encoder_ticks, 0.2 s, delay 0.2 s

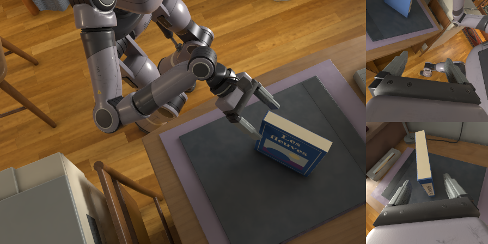R joints 26 45 -13 121 -156 83 37, 530 -351 942, 80 -13 -59, -16 -99 0, 82. L joints 56 30 -40 102 -78 82 -17, 417 39 991, -15 -81 -57, -95 -5 31, 94. Torso joints 313. Camera 554 -752 1783, -22 35 -91, 92 39 -8
2341,2556,1902,3424,275,2992,2470,82,2688,2387,1592,3207,1164,2981,1850,94,313

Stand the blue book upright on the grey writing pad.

2379,2630,1947,3571,383,3137,2536,82,2686,2386,1591,3206,1163,2981,1848,94,314
